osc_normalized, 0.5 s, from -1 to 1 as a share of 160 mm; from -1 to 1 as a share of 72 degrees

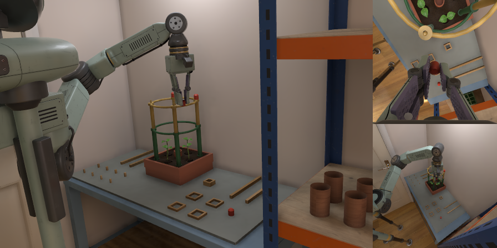R 690 -127 323, 0 -1 -100, 79 -61 0, 16. Base. Camera -314 -734 543, 83 50 -25, 50 -87 -7

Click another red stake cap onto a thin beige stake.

[0.108, 0.270, 0.055, -0.003, 0.002, -0.172, 1.00, 0.000, 0.000, 0.000]
